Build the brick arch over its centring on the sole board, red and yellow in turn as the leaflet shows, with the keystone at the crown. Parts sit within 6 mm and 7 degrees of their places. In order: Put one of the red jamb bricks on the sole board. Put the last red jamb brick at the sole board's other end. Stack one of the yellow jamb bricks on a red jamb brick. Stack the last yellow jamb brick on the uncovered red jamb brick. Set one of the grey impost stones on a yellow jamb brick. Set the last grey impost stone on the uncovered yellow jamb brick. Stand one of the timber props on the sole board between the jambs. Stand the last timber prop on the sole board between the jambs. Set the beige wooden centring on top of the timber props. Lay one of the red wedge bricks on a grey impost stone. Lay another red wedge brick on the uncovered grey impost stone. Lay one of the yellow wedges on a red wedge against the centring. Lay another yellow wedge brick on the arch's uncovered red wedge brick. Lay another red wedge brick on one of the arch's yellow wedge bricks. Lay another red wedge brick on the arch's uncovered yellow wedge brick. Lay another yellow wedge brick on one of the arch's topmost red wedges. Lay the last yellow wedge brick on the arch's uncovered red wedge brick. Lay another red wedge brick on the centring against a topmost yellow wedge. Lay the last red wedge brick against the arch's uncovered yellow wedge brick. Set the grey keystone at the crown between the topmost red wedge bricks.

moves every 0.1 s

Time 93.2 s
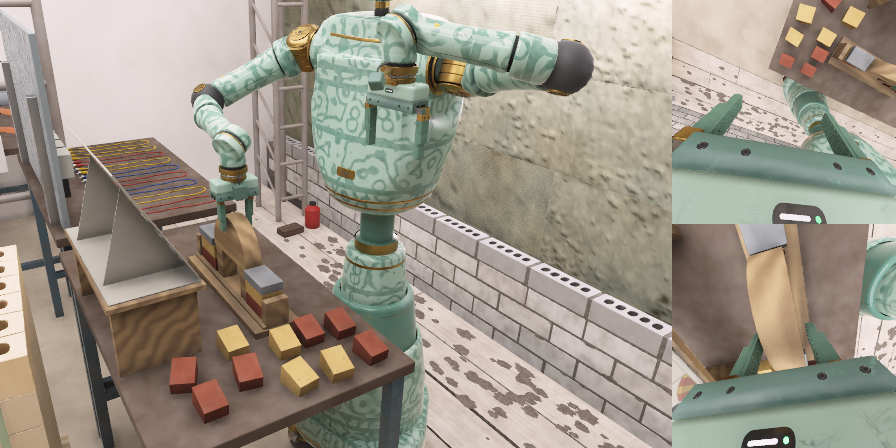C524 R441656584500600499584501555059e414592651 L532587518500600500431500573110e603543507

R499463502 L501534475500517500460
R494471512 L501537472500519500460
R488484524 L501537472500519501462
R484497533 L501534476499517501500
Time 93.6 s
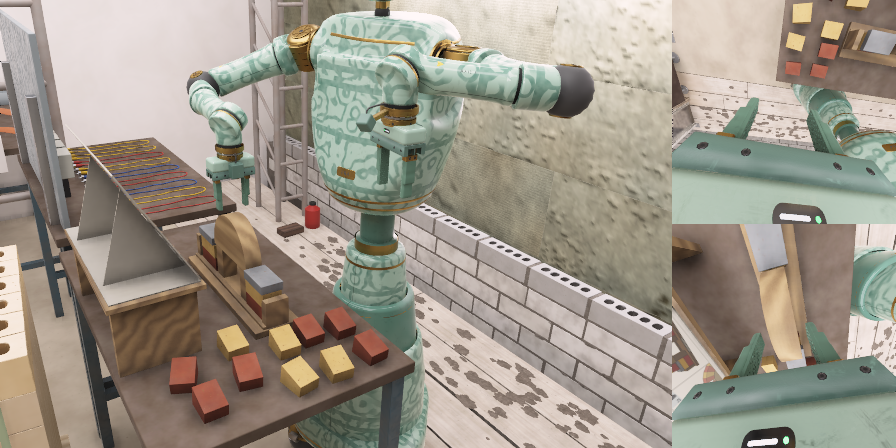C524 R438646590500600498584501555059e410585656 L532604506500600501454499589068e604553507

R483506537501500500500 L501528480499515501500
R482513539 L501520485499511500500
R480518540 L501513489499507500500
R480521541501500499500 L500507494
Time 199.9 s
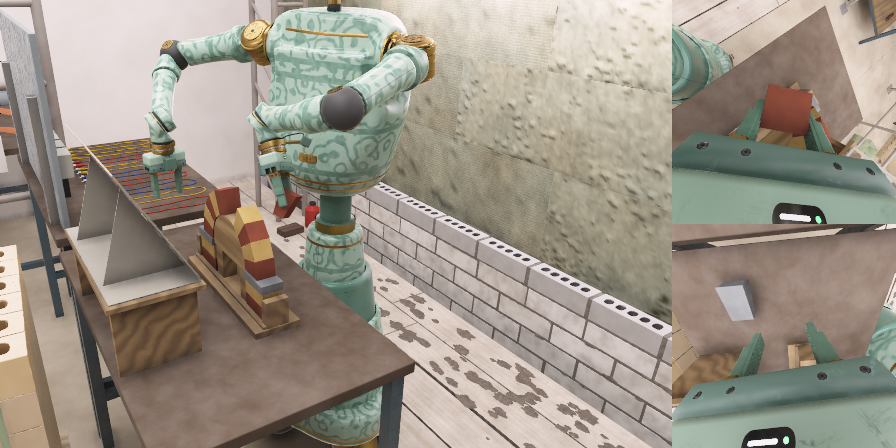C524 R380662648500600500574500567059e377571711 L473641584527588461469469410050e507574554

L466481515511530490500e482504514
L466484508511530490500
L465489495510529491500e490506510
L465496485509526492500e495510508
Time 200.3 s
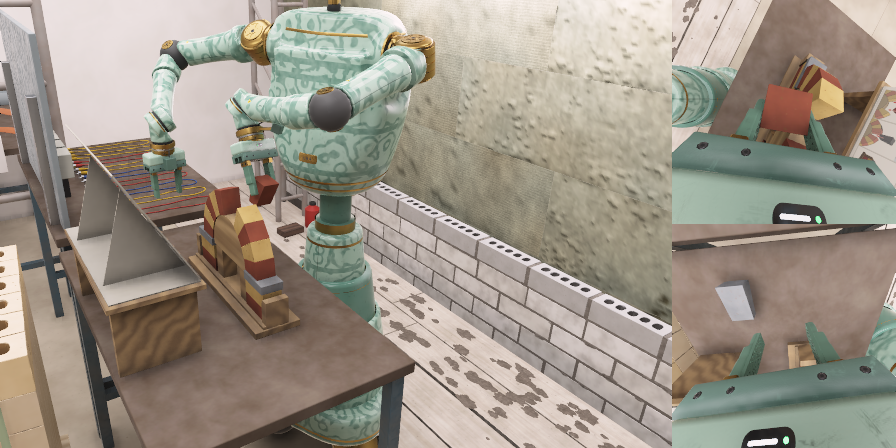C524 R379662648500600500574500567059e377571711 L458636585525590464430491429050e501576560

L470503480507520495500e497515508
L477507481504514497500
L484507485502509499500
L490506490501505500500
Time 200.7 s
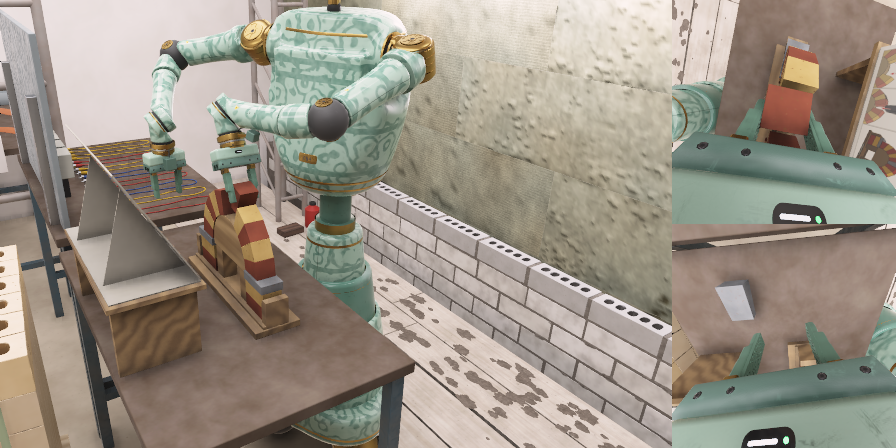C524 R379662648500600500574500567059e377571711 L448638579523591465418499443050e500582564

L494505494500502500500
L496503497500501500500
L497501498500501500500
L498501498
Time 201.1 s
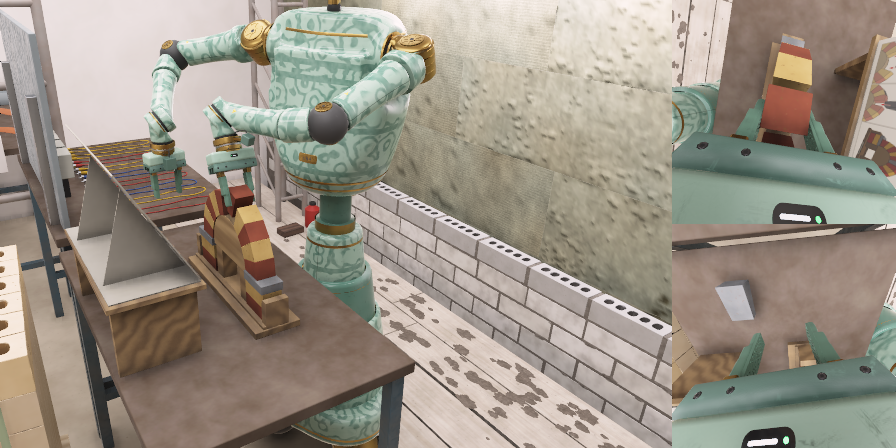C524 R379662648500600500574500567059e377571711 L446640577523591465416500445050e499585565

hold
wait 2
L501500500
L501502499
L501504499
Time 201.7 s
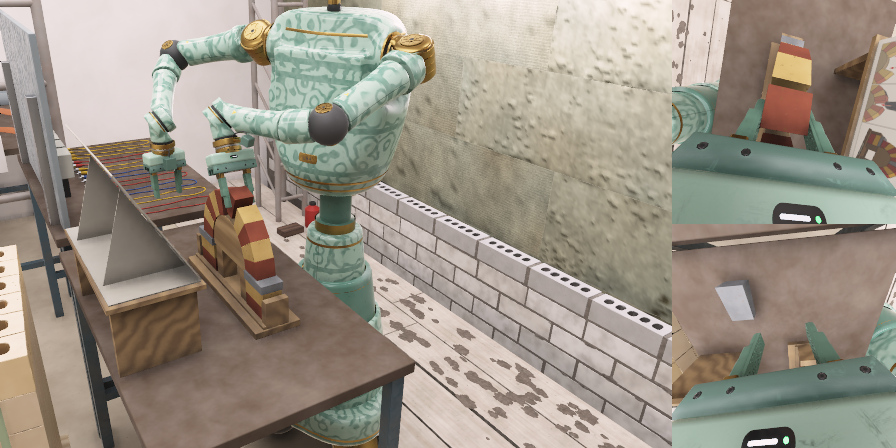C524 R379662648500600500574500567059e377571711 L446641577523591465416500445050e500586565

L501504498
L501503498
L502503498
L502503497
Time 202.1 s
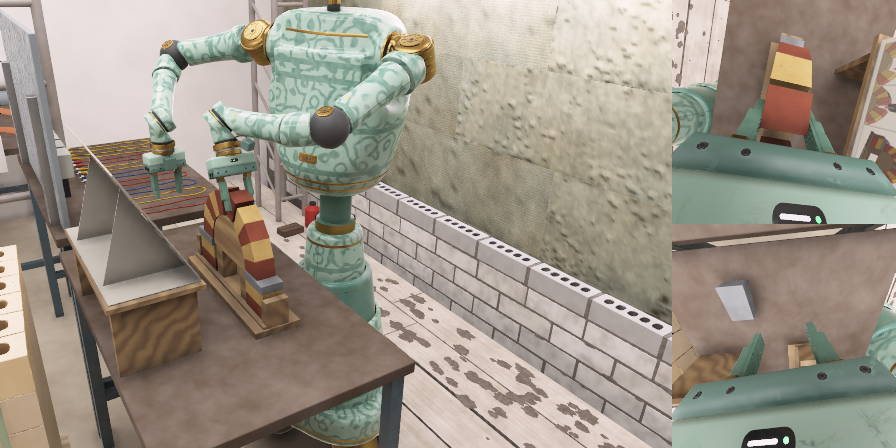C524 R379662648500600500574500567059e377571711 L447643576523591465416500445050e500587566

L502503497
L502502498
L502502498
L502501498500500500515
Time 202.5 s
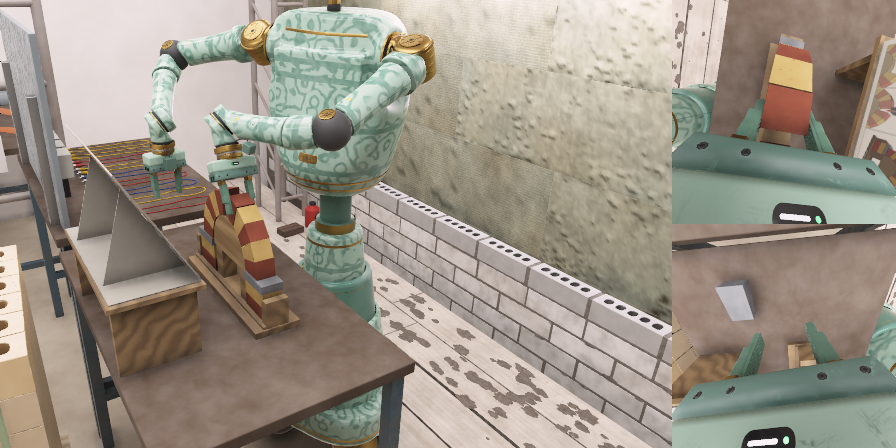C524 R379662648500600500574500567059e377571711 L447644574523591465416500445050e502589565

hold
L501500500
hold
hold
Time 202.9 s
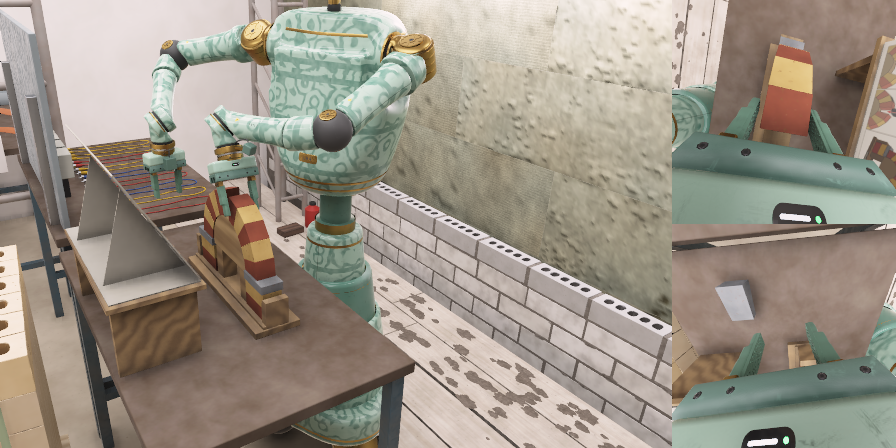C524 R379662648500600500574500567059e377571711 L448645574523591465416500445065e502589565

hold
R498502500499508499500 L498489504
R495504499498517499500 L495477509
R493506499498525498500 L494466512
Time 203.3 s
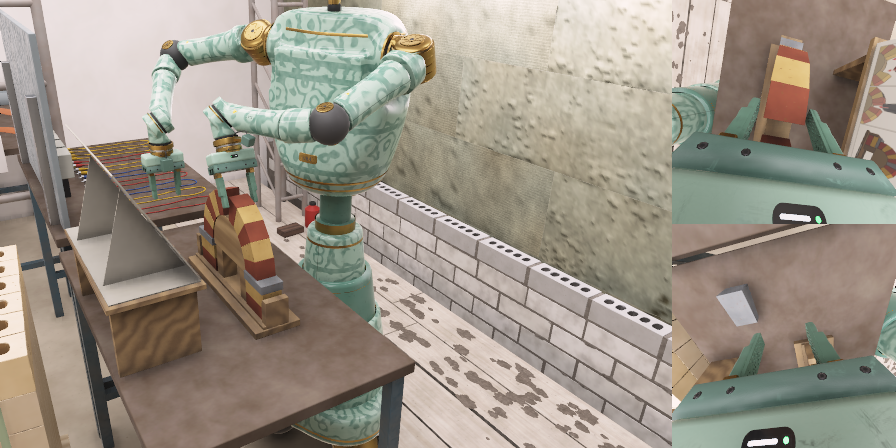C524 R378664648501600498585500553059e377571711 L446638577522591465416500445065e500585565

R491508499498530497500 L497461511500499501500
R491509498498533496500 L513464500502494504500
R491508497498534496500 L531472487503489506500
R491508497498534496500 L541480479504488508500
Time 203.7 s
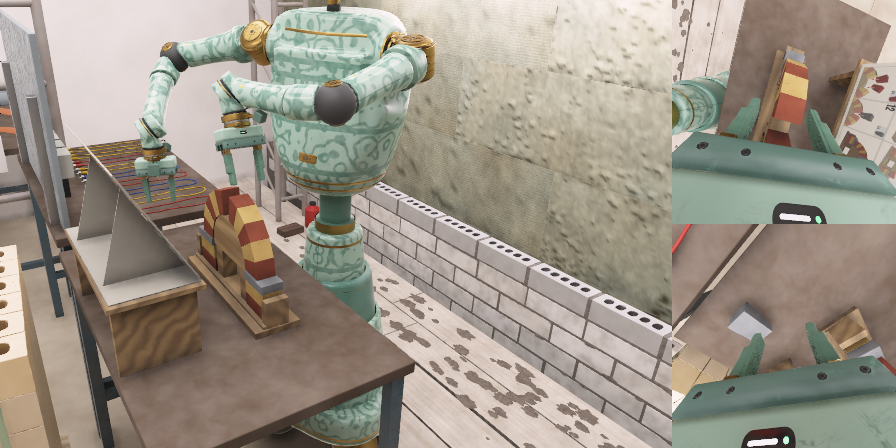C524 R374668647505600493600495506059e378572710 L454624575519593470423495437065e504572556

R491508498498534495500 L543484476505487508500e551494468
R490509498499534494500 L543487476505487507500e555499473
R489509498499534494517 L543489476505487507500
R490509498499535494500 L543491475505486507500
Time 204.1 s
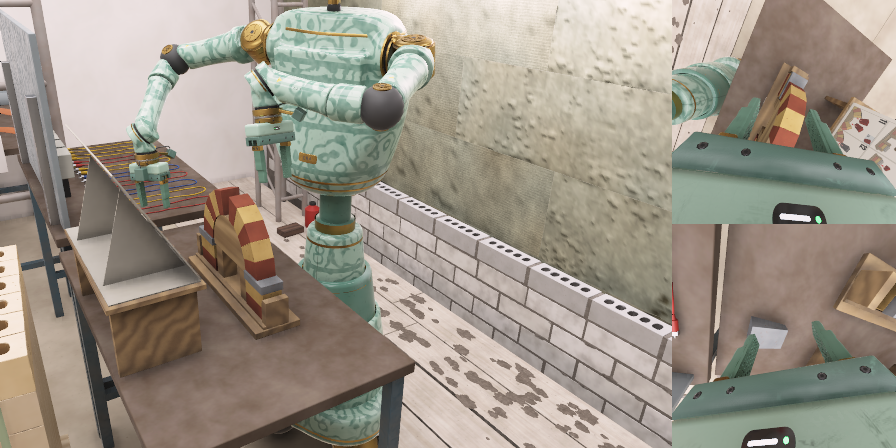C524 R369672646509599487588486455076e378574710 L472619564512597480437492423065e527570544

R491508498500534493500 L544492475506486506500
R490508498500533493500 L544492475506487505500
R490509499500534492500 L544492474506487505500
R490509499501534492500 L543492474505487505500
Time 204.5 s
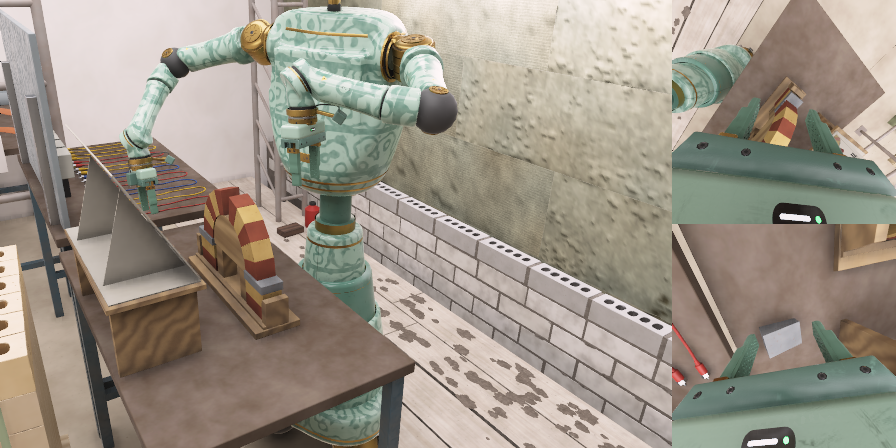C524 R365676646513597481552477418076e378576708 L490615553506599490454494412065e553570540

R490508498501533491500 L542492475505487505500
R490508498502533491500 L537494478505489504500
R489508498502533491500 L531495482504491503500
R489509498502533490500 L522496487503493502500
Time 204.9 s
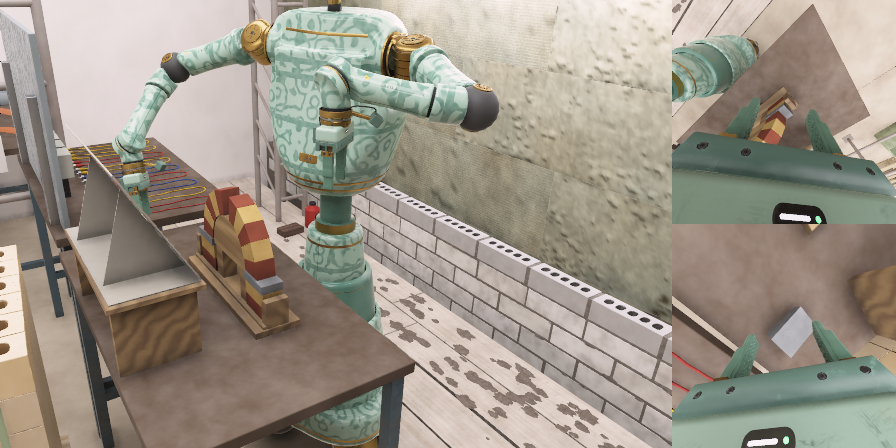C524 R360680645516596476502475403076e378580706 L505613543500600498468498405065e575569544

R490509498502532489500 L514497492502496501500
R490509499503532489500 L508499496501498500500
R490509499503533489500e499507490 L505499497
R490509498503532488500 L502499499500499500500
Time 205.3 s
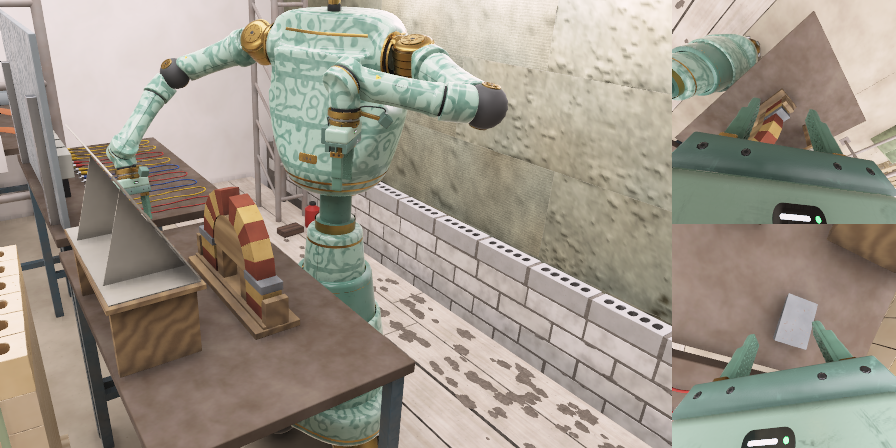C524 R356684644520593470452483414076e378583703 L508612542500600499471499404065e580569545

R489508498504531488500
R491508499504529489500 L500500500
R492506498503524490500
R495504499502517493500
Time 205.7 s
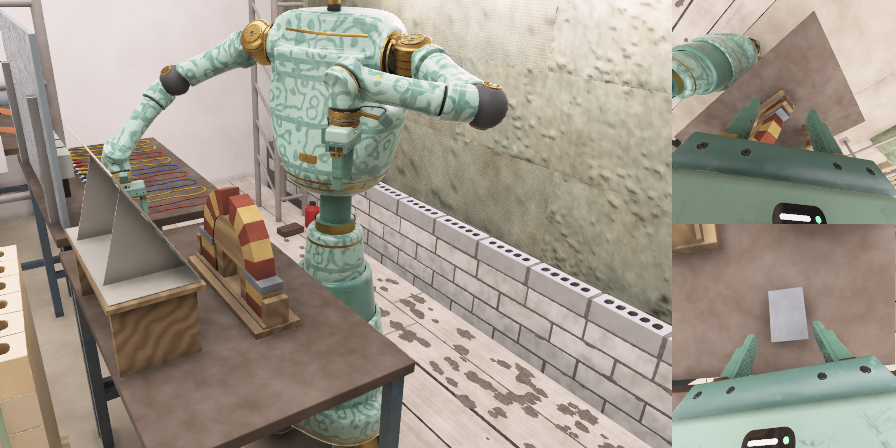C524 R352687643523591466421497439076e379588698 L508612542500600499471499404065e580569545

R497502499502511496500
R499501500501505498500
hold
hold
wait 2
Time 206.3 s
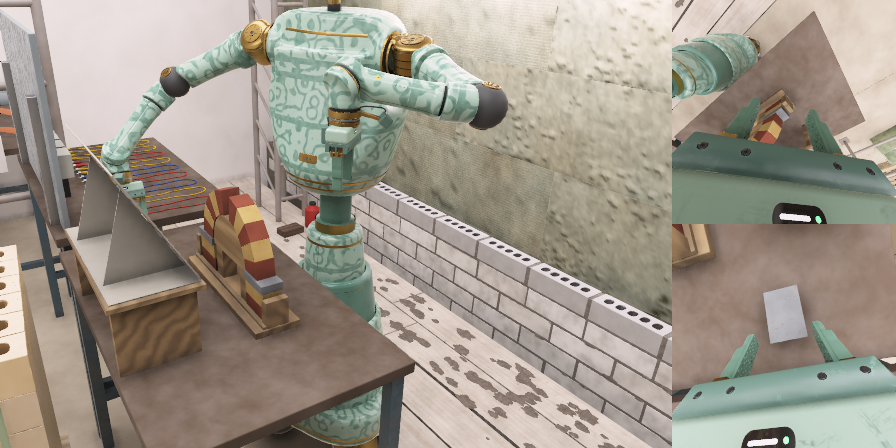C524 R351687643523591465417500445076e379589697 L508612541500600499471499404065e580569545

hold
R499500500
hold
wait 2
R501509496
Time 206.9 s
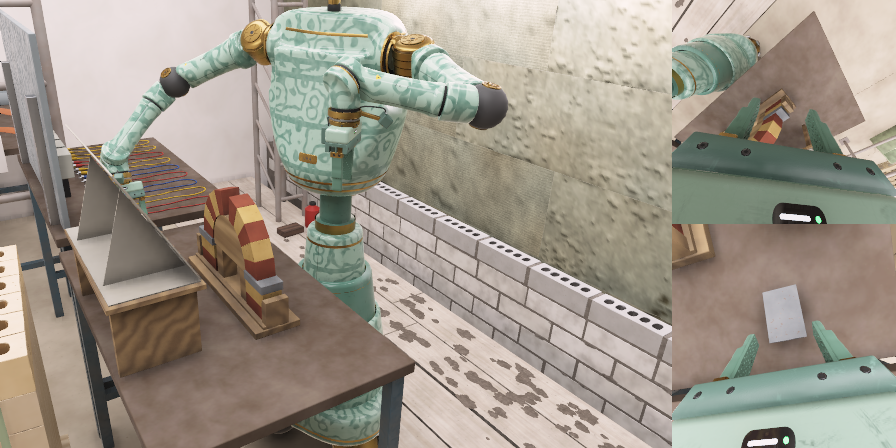C524 R351687643523591465417500445076e379589697 L508612541500600499471499404065e580569545

R502519492500500501500
R504525490
R505525490
R505521492
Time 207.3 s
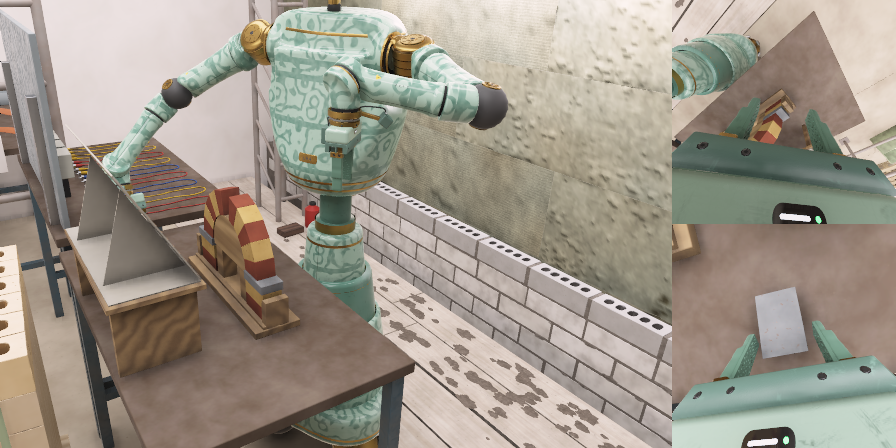C524 R352697639523591465417500444076e383597689 L508612541500600499471499404065e580569545

R504515495
R503509497
R502505498500500501474
R500503499
